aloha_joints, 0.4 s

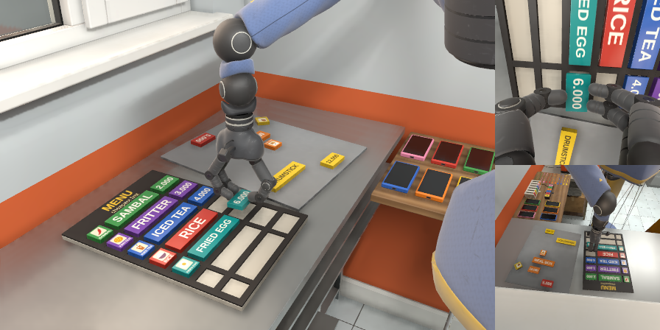R joints 77 117 -107 122 -63 -7 137, 228 -721 49, -1 5 -100, 70 -71 -4, 32, tips 0 -28 159, 15 26 160, -15 26 160. Torso joints 787. Base. Camera 494 177 661, -26 -83 -49, -95 30 0
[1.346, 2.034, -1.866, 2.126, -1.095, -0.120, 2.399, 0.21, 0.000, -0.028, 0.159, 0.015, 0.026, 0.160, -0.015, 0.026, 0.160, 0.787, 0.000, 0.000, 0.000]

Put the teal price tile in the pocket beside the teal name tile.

[1.344, 2.029, -1.905, 2.122, -1.043, -0.147, 2.397, 0.11, 0.000, -0.023, 0.156, 0.015, 0.022, 0.159, -0.015, 0.023, 0.159, 0.787, 0.000, 0.000, 0.000]
